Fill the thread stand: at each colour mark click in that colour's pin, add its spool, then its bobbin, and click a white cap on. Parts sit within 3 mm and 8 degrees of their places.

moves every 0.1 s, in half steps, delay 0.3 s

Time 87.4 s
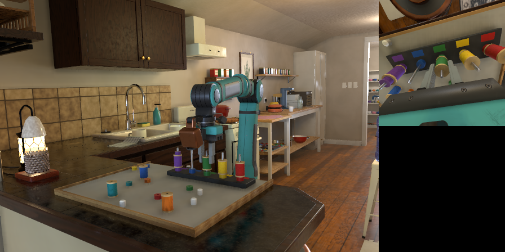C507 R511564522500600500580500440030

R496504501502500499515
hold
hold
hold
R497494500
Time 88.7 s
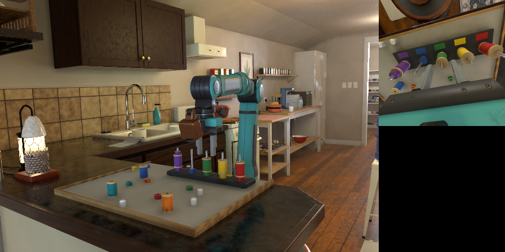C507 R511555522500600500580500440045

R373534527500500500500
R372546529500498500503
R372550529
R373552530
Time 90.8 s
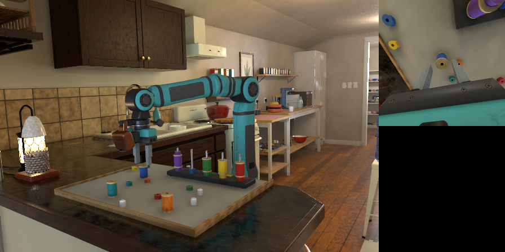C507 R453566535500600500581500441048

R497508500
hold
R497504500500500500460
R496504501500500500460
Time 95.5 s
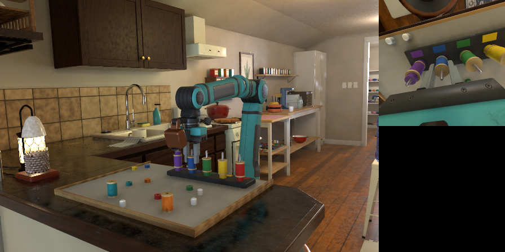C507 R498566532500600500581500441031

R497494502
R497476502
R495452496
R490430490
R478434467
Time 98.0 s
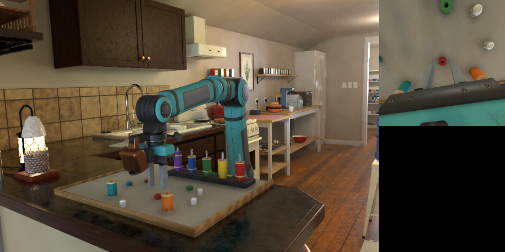C507 R472572479500600500581500441039

hold
R498504501
hold
hold
R497520500
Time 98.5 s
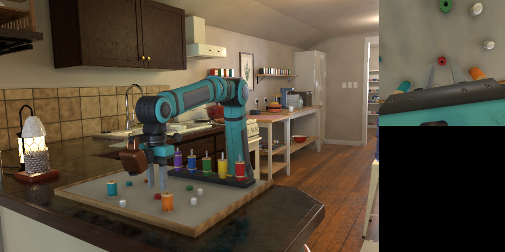C507 R472572479500600500580500441039

R496538501
R496546501
R496540501
R498526501
R498516501
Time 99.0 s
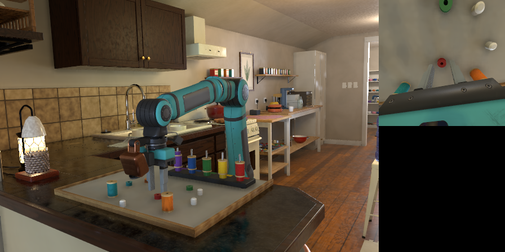C507 R472575479500600500581500441039

hold
hold
R496504501500500500461
hold
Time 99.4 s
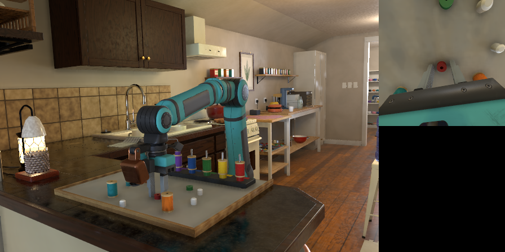C507 R472579479500600500581500441039

hold
hold
R498500501
R502486503
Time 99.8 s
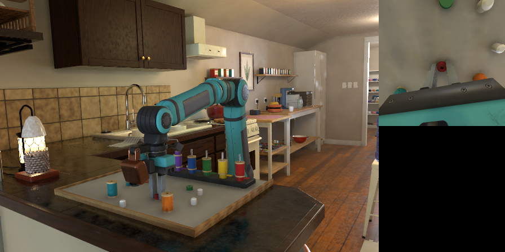C507 R472580479500600500581500441022

R515470507
R544456520
R578448532
R605442542
R620440548
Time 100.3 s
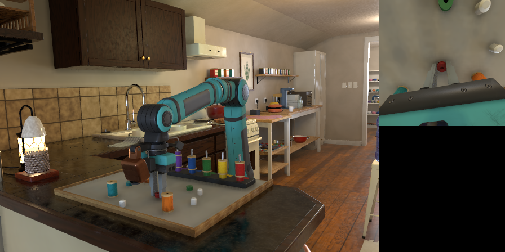C507 R473578479500600500581500441021

R623442549
R623446546
R623446546
R623446546
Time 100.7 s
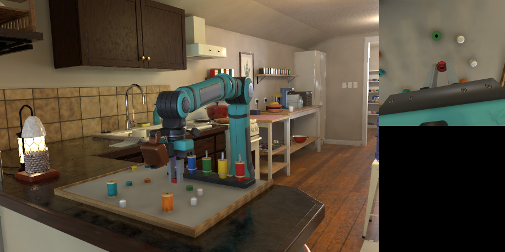C507 R488568485499600500581501441021

R624444547
R624444547
R619448547
R611458543
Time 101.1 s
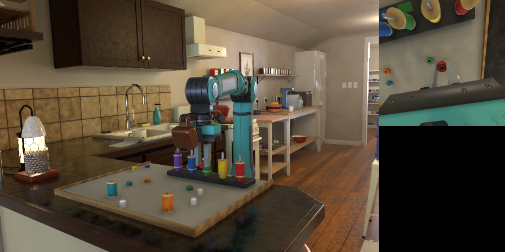C507 R510558493499600500581501441021

R584480533
R555500521
R526510508
hold
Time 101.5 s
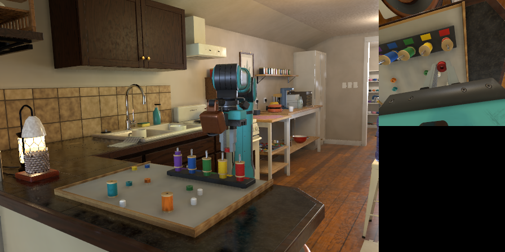C507 R528550500499600500581501441021

hold
hold
hold
hold
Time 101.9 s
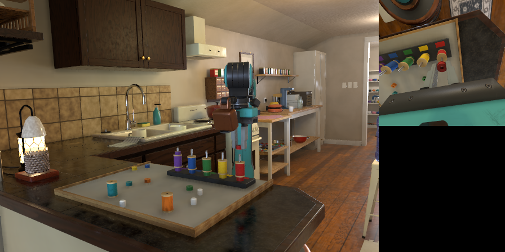C507 R538549503500600500580500441021

R496502501
hold
R493500500
hold
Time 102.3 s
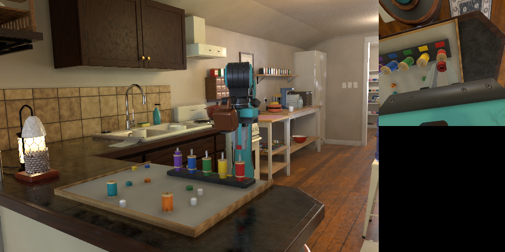C507 R538549503500600500580500441021

hold
R496502501
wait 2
R496516501
R496528501
R496534501
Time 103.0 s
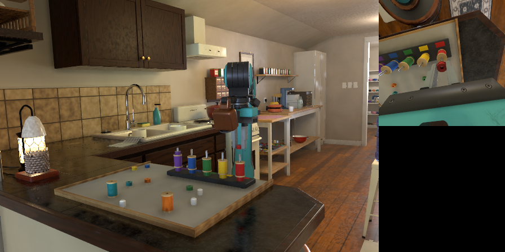C507 R538549503500600500581500441021

R496534501
R496536501
R496540501
R496538501
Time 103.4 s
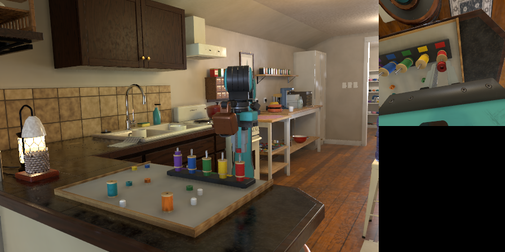C507 R538552503500600500581500441021

R497530500
R497520500
hold
hold
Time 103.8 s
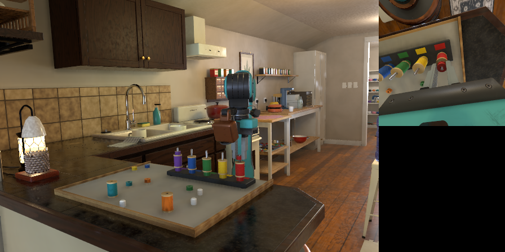C507 R538558503500600500581500441021

hold
R494502499502500499514
hold
hold
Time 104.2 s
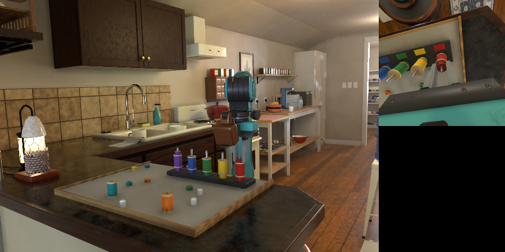C507 R538560503500600500581500441021

hold
R497500502
R497484502
R492464503
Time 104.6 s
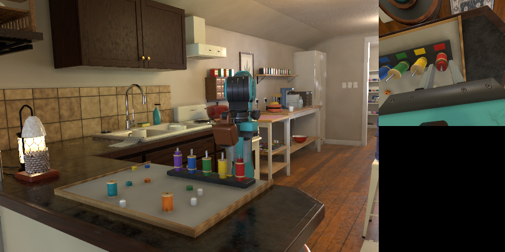C507 R538560503500600500581500441035

R475440513499496498500
R453426527500492500500
R422432549500484500500
R399454565500476500500
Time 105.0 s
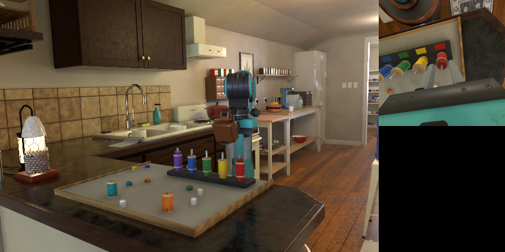C507 R538556503500600500581500441035

R382480575500466500500
R375498579500460500500
R372510579500456500500
R371516578502454499500
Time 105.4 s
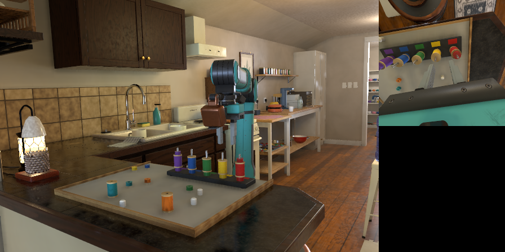C507 R528546510500600500585500447035

R372516578503450501500
R373516580501448502500
R374514580501446502500
R374516581500446502503
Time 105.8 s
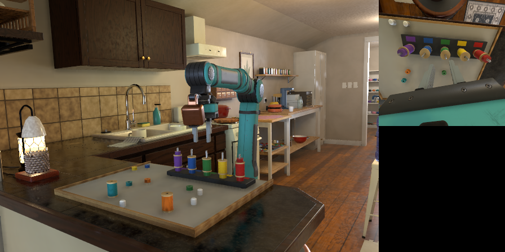C507 R506546524501600500596499472035

R374516581502446502500
R374518579502446500500
R374522579502448500500
R373526578502450500500
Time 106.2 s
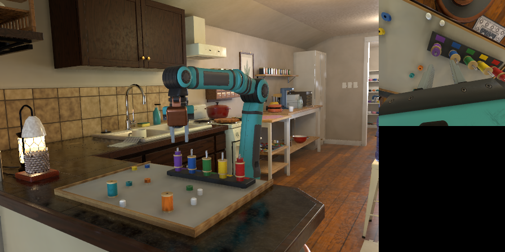C507 R486548537500600499600500501038

R375532580502454500500
R376538579502458501500
R380550576500462500500
R385562571500468500500
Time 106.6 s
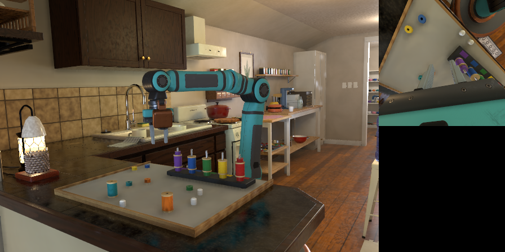C507 R465550550501600500595499530038

R404580560501474503500
R424592547502482501500
R453586528
R474568515
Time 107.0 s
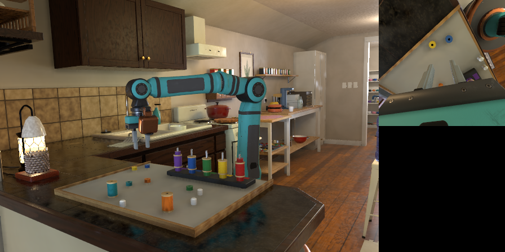C507 R447558563501600499587499550038

R490542505
hold
hold
hold
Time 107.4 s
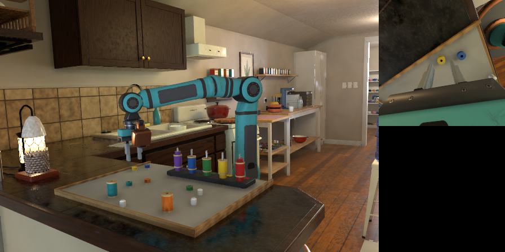C507 R439571568501600500584499555038

hold
hold
hold
R498506499
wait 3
